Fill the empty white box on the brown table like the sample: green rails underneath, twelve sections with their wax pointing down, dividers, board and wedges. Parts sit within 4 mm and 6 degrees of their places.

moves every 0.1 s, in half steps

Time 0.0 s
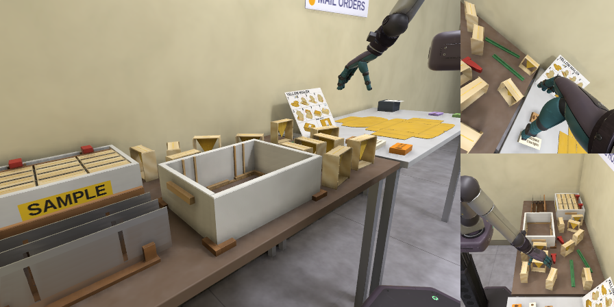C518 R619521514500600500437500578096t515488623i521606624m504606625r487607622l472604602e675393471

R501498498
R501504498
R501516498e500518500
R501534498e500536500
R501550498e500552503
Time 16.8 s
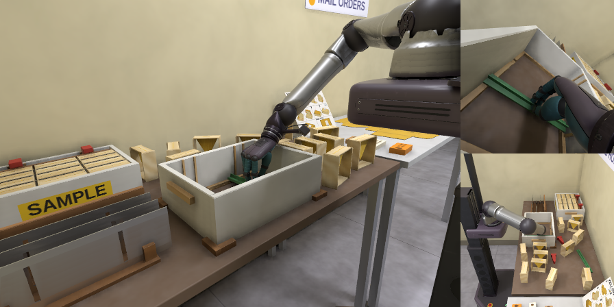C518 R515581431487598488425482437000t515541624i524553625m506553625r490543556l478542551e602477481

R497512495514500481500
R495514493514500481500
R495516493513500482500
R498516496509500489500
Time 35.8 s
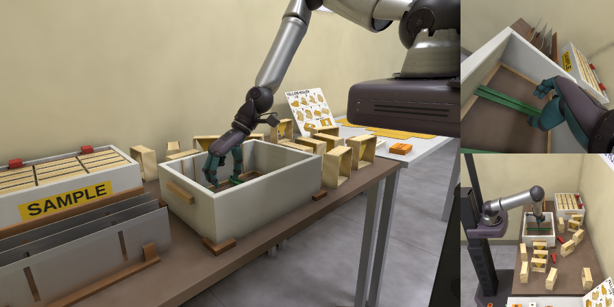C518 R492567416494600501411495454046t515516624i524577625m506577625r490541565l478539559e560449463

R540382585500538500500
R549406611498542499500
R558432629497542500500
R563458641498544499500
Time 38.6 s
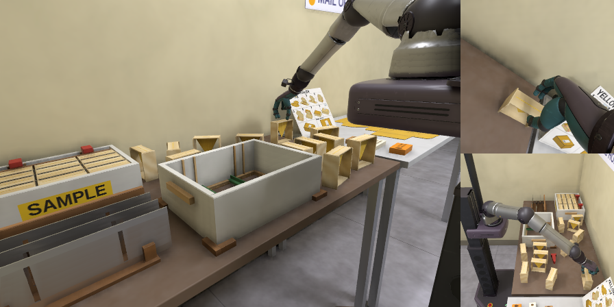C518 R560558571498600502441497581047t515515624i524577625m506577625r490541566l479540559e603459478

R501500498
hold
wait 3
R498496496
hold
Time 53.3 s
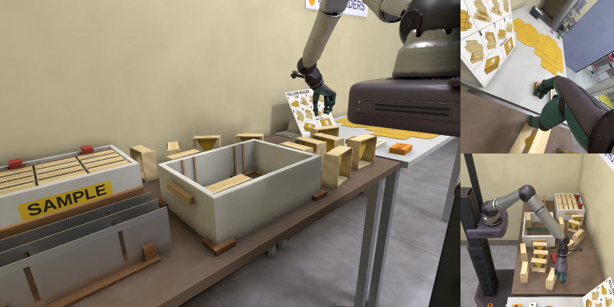C518 R600550545502600502587497550047t515516625i524578626m506578626r490540566l479539559e586436467

hold
R500498497500500500500
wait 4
R500498497
R498498496
hold
hold
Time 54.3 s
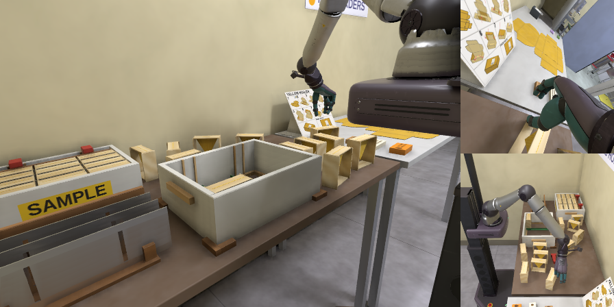C518 R599550545502600502587497550047t515516625i524578626m506578626r490540566l479539559e586436466

hold
hold
B496505500
B488515500
B479526500
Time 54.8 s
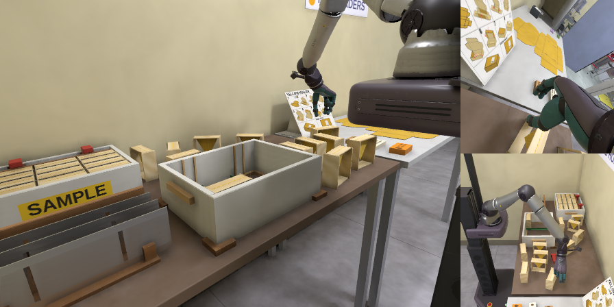C518 R599550543502600501587497550047t515516625i524578626m506578626r490540566l479539559e585436463

B472535500
B467541501
B463546501
B461548500
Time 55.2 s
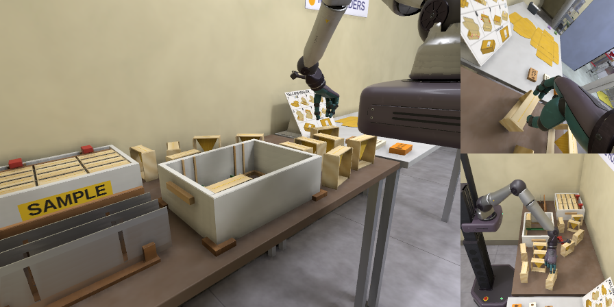C518 R594550520502600502587497550047t515516625i524578626m506578626r490540566l479539559e580436441

B462547500
B465544500
B469539500
B474532500
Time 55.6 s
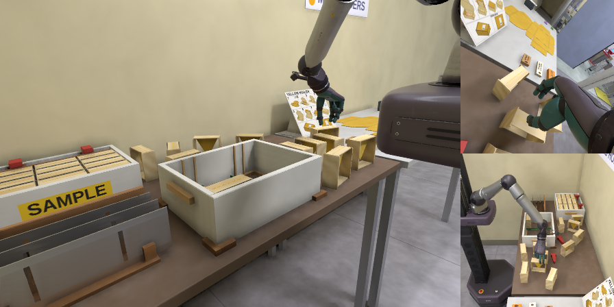C518 R588550495503600502587497550047t515516625i524578626m506578626r490540566l479539559e575436417

B481523500
B490513500
hold
hold
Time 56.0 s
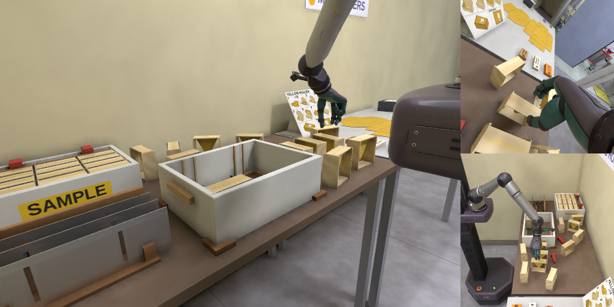C518 R586549487503600502587497550047t515516625i524578626m506578626r490540566l479539559e573436409

hold
hold
hold
R501522496
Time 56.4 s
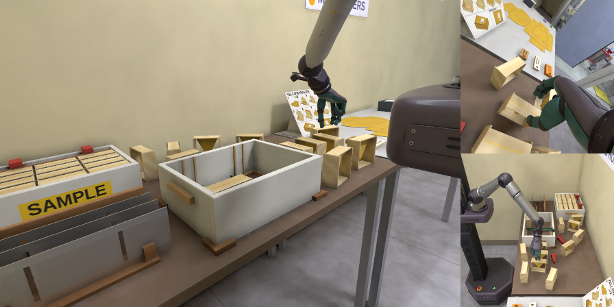C518 R587550488502600502587497550047t515516625i524578626m506578626r490540566l479539559e573436409

R503548497
R501564496
R501558498
R500538497
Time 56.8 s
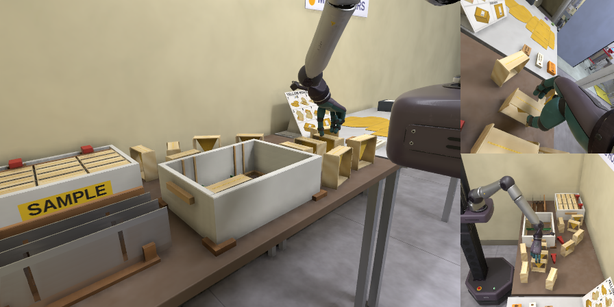C518 R587559487502600501587497550047t515516625i524578626m506578626r490540566l479539559e572442412

hold
hold
R503500497
hold
hold
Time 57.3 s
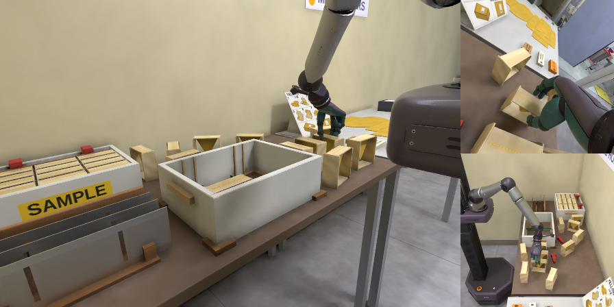C518 R587561487503600502587497550047t515516625i524578626m506578626r490540566l479539559e571443413

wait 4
Rt500505500i500494500m500494500
hold
Rt500505500i500494500m500494500
Rt500505500i500493500m500494500
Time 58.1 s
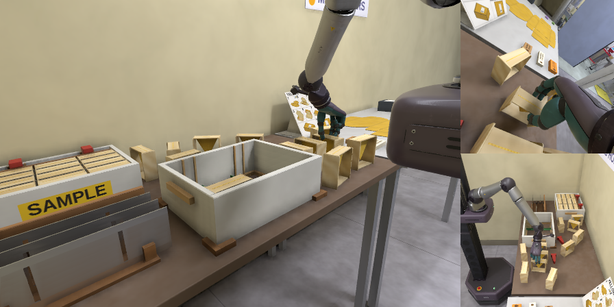C518 R587561487503600502587497550037t515520625i524572626m506572626r490540566l479539559e572443413

Rt500500499i500493500m500494500
Rt500504499i500498499m500498499
Rt501510498i499498498m500498498r500500498l500500498
Rt502516497i499497498m500498498r500500497
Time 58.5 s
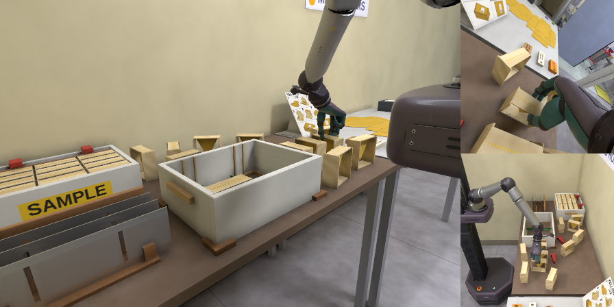C518 R587561487502600502587497550036t515519624i524570625m506570625r490540566l479539559e572443413

Rt501514498m500496499l501500497
Rt501512498i499494499m500495498r500500497
Rt501511498m500494498r500500497l501501498
Rl500500498
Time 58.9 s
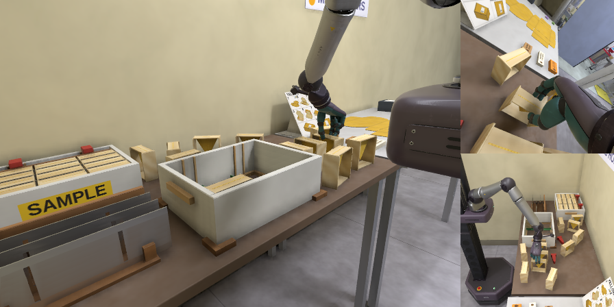C518 R587561487503600502587497550034t515521624i524571625m507571625r490540562l479539556e572443413

Rr500500497l500500498
hold
R500494497r500501497l500501498
R500470497
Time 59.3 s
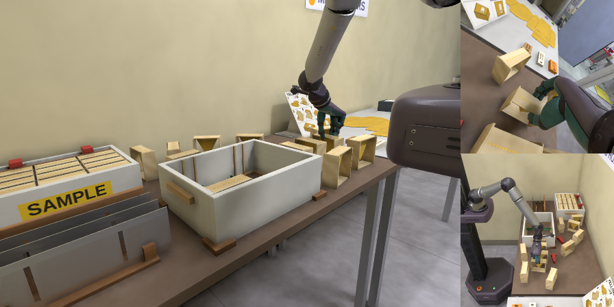C518 R587561487503600502587497550034t515521624i523571625m507571625r490540558l479540553e572443413

R500440497
R501400498r500501498l500501498e513438466
R501370498e518424455
R494354492e519416445
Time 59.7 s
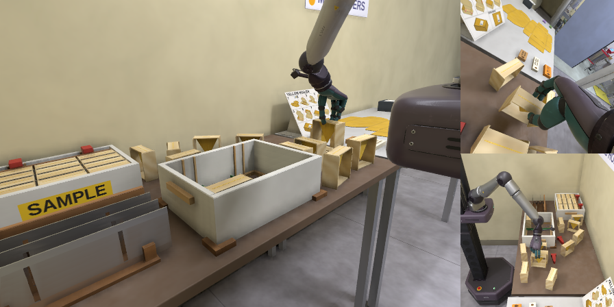C518 R587544487503600502587497550034t515521624i523571625m507571625r490541556l478541551e574434408

R487354481498498499500t500511498r499502499
R467382453498486499500
R448420426498468496500
R434458411498450493500
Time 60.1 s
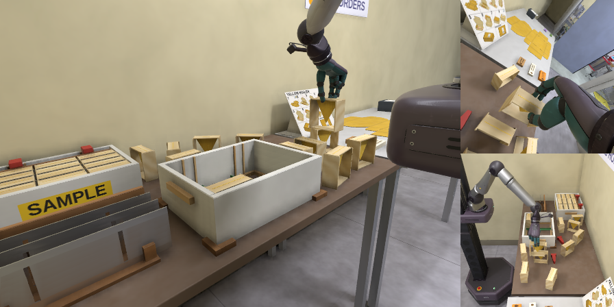C518 R580525479504600502581496559034t515521624i523571625m507571625r490543556l478541551e576419395

R432482410499440492500
R435494413499434492500
R438498415498432493500
R441500418497432492500
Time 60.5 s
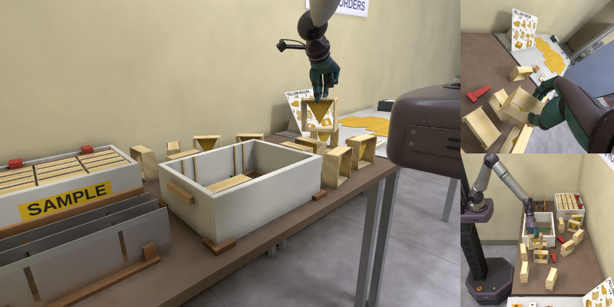C518 R569524465508600504552493585034t515521624i523571625m507571625r490543556l478541551e574410383

R443500422497432492500
R445500423498432493500
R445500423498430493500
R446500422498432493500
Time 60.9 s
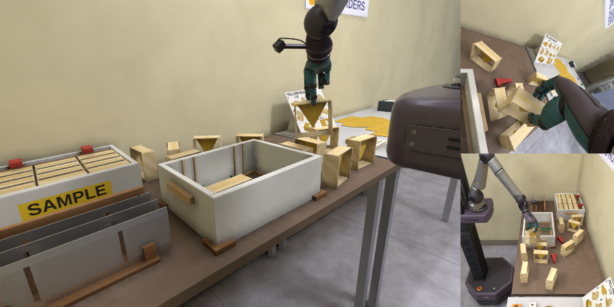C518 R559524452511599507512492599034t515521624i523571625m507571625r490543556l478541551e574404373

R446500422497432492500
R444500420497432492500
R443500419497430492500
R441500415498430493500
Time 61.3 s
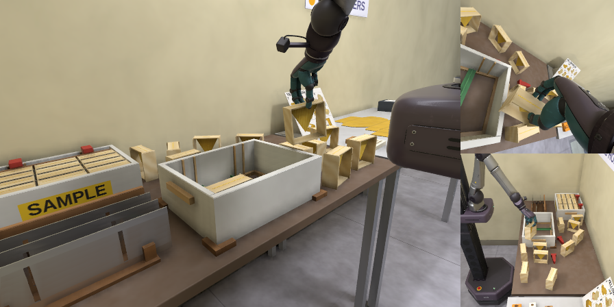C518 R549524438513599510471494596034t515521624i523571625m507571625r490543556l478541551e576401366

R441500412498432493500
R436498408498440493500
R435500410500452494500
R443504422500470497500
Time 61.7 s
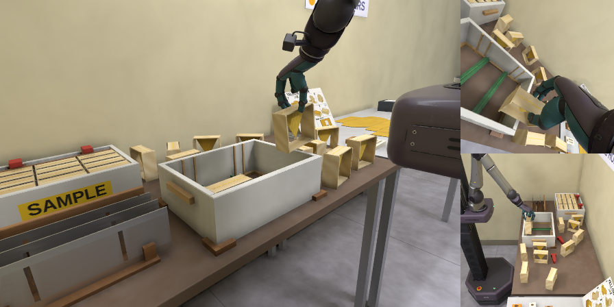C518 R538524423513598514441496581034t515521624i523571625m507571625r490543556l478541551e580399361

R456508438
R475506462
hold
hold
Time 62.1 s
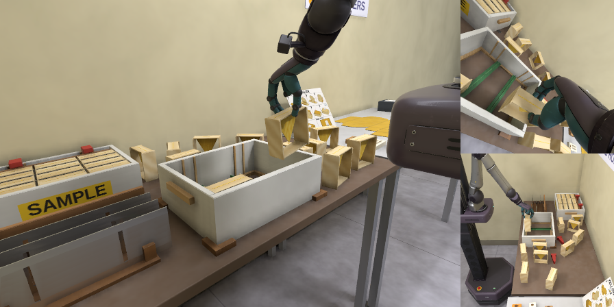C518 R533525417513598514438497578034t515521624i523571625m507571625r490543556l478541551e578398360

hold
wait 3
R503500503
hold
hold
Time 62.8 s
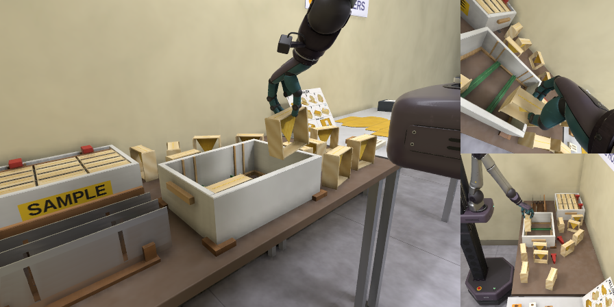C518 R533525417513598514438497578034t515521624i523571625m507571625r490543556l478541551e578398360

hold
hold
R502514501498500499500
R502532504500500497500
R503556505
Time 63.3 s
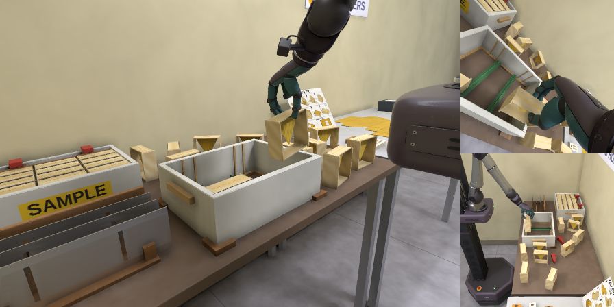C518 R533528418513598514438497579034t515521624i523571625m507571625r490543556l478541551e577399363

R505572504
R506584502
R507590504500500500500
R507586504
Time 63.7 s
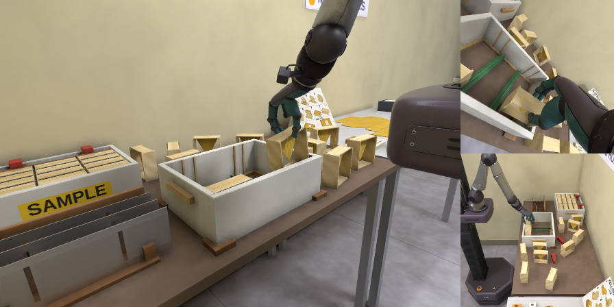C518 R534541419514598514438498579034t515521624i523571625m507571625r490543556l478541551e574408380

R506578502e487568592
R506560500
R506544500499500502500
R510528503493500505500
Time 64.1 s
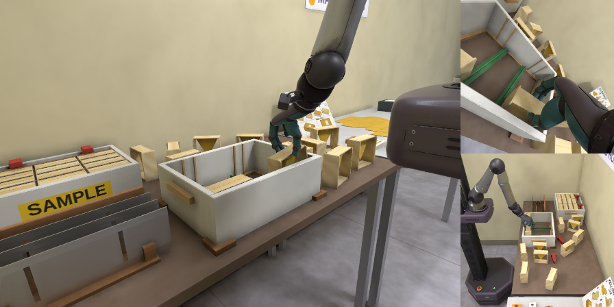C518 R535553419514598514438498579034t515521624i523571625m507571625r490543556l478541551e572418393

R513518509484500510500
R518512516478500513500
R520510517475502513500
R517508514477502509500
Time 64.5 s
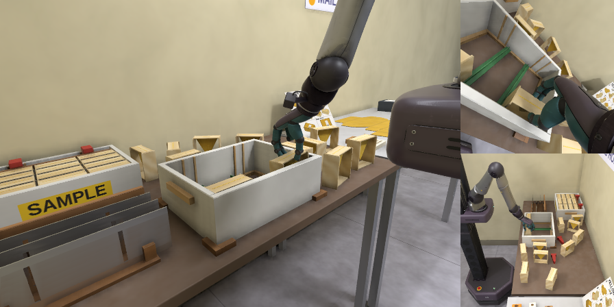C518 R537556421508600503438503579034t515521624i523571625m507571625r490543556l478541551e580420397

R511506512479502503500
R508504507
R506502502493500499500
R503502500497500500500
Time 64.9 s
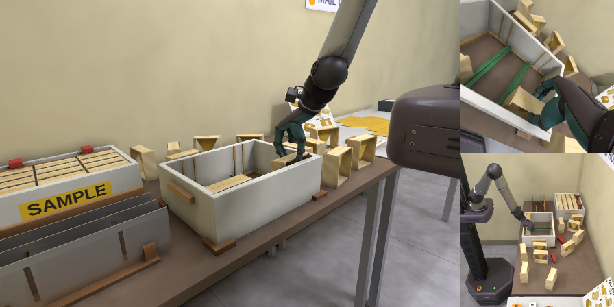C518 R538557422507600493439510579034t515521624i523571625m507571625r490543556l478541551e584420398

hold
R501500498
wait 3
R501498498t501508499i500496500m499496499
R501496498t500503500i500499500m500499500
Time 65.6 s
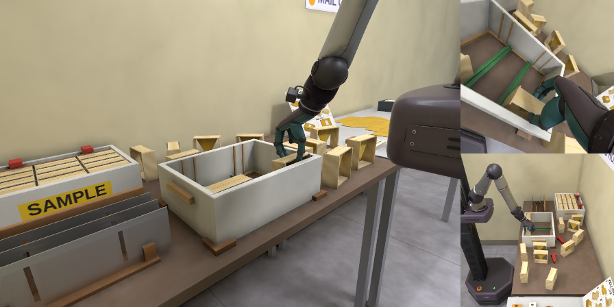C518 R538557422507600493439510579035t515521624i524571625m507571625r490543556l478541551e584421398

Rt500499500i500501500m500501500
Rt500497500i500503500m500503500
Rm500503500
hold
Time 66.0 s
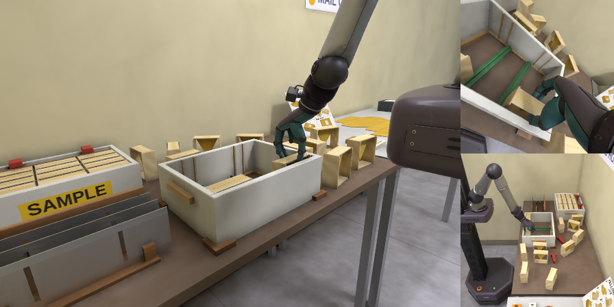C518 R538557422507600493439510579040t515518624i524573626m506574625r490543556l478541551e584420398

hold
hold
R516482509t500498500i500503500m500502500
R534466522502502501500
R564460545503502503500m500503500r500499501l500499501
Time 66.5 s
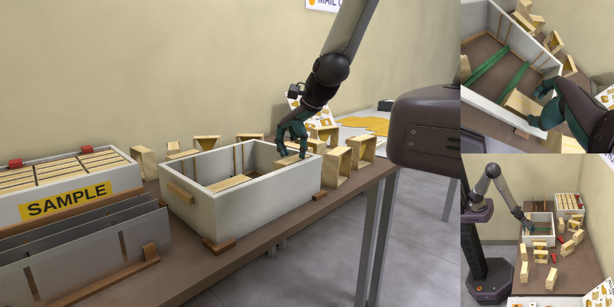C518 R540555424507600493439510579044t515516624i524576626m507576625r490543556l478541551e586418396

R590466561505502504500i500502500r500499502l501498503
R608476577506502505500r500498506l501498505
R618484583505504507500r500499504
R623492585505504507500r500498504
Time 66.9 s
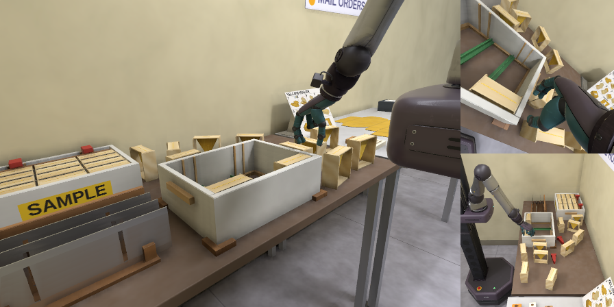C518 R557550436504600496440506580047t515516624i524578626m507578625r490541561l479539555e605418394

R624494586506504505500r500498503l500500502
R624498586506504505500r500499503
R624498586506504505500l500500502
R624500586506504505500r500500502
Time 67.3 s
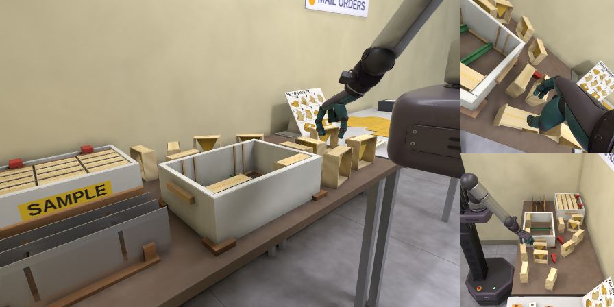C518 R578550451501600499442501581047t515516624i524578626m507578625r490539564l478539557e628426391

R624500586506504505500r500501502l501500502
R623504585506504505500
R621508583e574570487
R614516580
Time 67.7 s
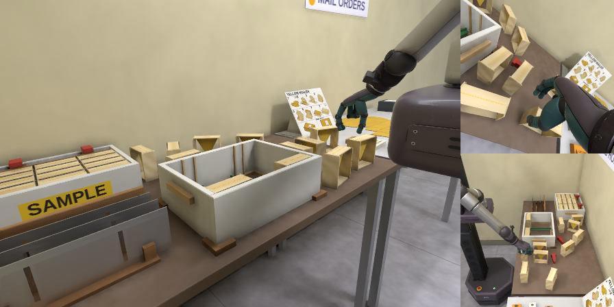C518 R599550466498600502443498582047t515516624i524578626m507578625r490540566l479539559e645438387

R600524571
R573532553
R548534533
R523526517
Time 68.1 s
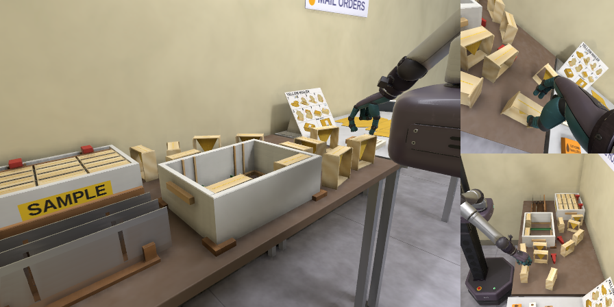C518 R614555476497600502443497582047t515516624i524578626m507578625r490540566l479539559e650449388

hold
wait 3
R500498497
hold
R498498496
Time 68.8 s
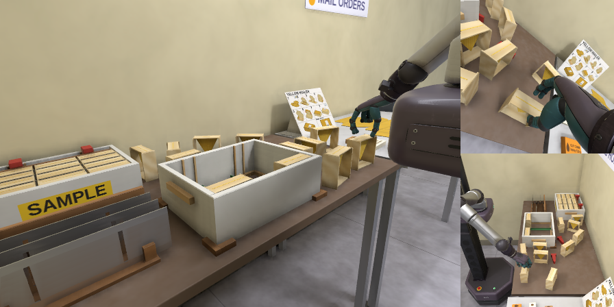C518 R615557477498600502444497583047t515516624i524578626m507578625r490540566l479539559e651451389

hold
hold
hold
R498512499501500498500
R496526499
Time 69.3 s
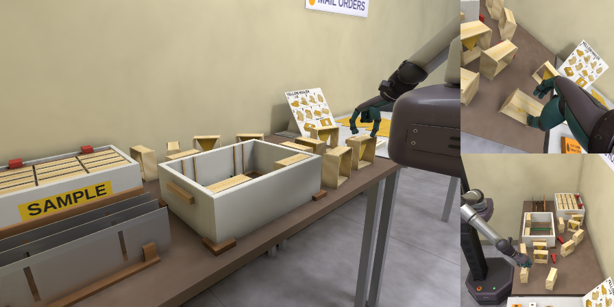C518 R615558477498600502444497583047t515516624i524578626m507578625r490540566l479539559e651451389

R496526499
R497514500
hold
hold
